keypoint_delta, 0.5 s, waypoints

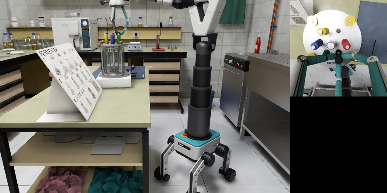R -157 32 1332, 2 100 1, 42 -2 91, 16, tips 0 -13 199, 12 8 199, -13 8 199. Base. Camera 1157, 0 30 95, 100 0 0

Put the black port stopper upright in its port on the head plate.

R501508500505500511492501485t500516495i478487490m522489491 B500500500
